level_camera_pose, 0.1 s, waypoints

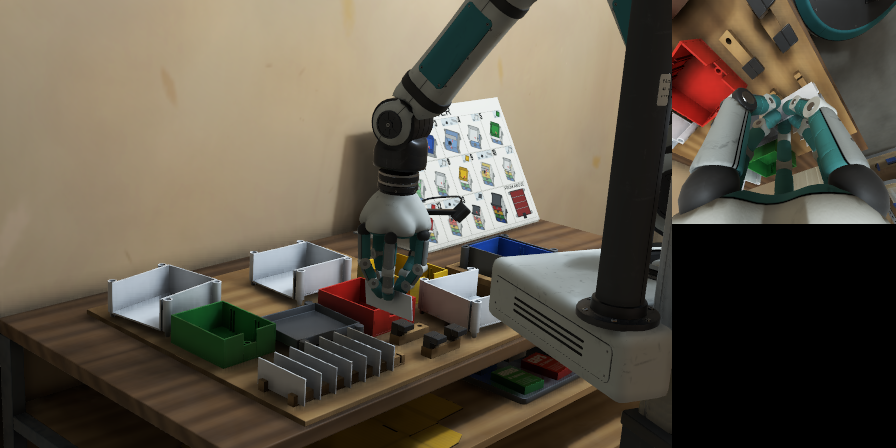R 108 525 1482, 0 100 0, -72 0 -70, 15, tips 0 -20 147, 11 -4 146, 7 11 148, -7 11 149, -11 -4 147. Base. Camera 1447, 1 28 96, 100 -5 0
R527631621500600500428500430015t500500500i500500500m500500500r500500500l500500500 B500500500

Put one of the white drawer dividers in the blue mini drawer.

R535622633497600501412498452001i497506497m497494497r503495498l502505498 B500501500
